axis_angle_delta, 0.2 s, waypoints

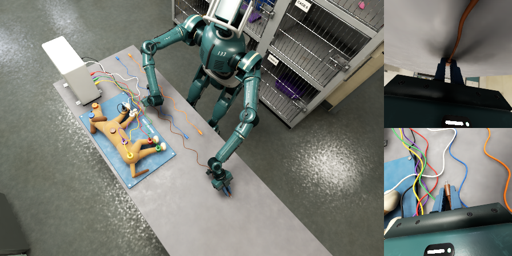R 483 -226 16, -11 -70 -71, -99 16 0, 13. L 599 563 16, 11 70 -70, -99 15 0, 13. Base. Camera 974 510 1266, -38 -26 -89, -66 75 7

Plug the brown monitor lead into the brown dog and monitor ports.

right position: 0.0 0.0 9.0; rotation: -0.13 0.15 0.98 10.1; gripper: 0.0
left position: 0.0 0.0 9.0; rotation: -0.68 -0.47 0.57 10.1; gripper: 0.0
base: 0.0 0.0 0.0
